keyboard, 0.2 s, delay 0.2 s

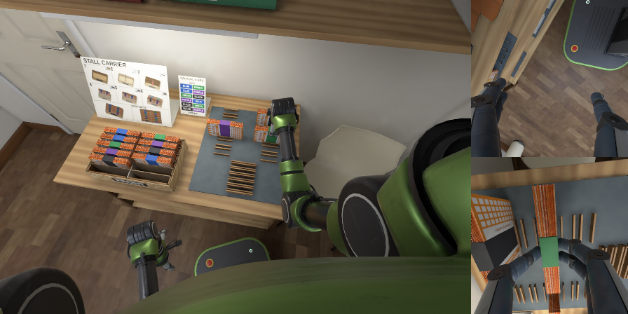R 176 787 557, 0 100 0, -15 0 -99, 20, tips 0 -19 146, 12 19 147, -12 18 147. L -278 918 59, -6 98 16, 35 17 -92, 126, tips 0 75 145, 12 -74 147, -12 -74 147. Base. Head -15 62. Camera 904, 0 89 47, 100 0 0

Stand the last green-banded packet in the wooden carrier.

R> r28 x15 thumb 0 -1 0
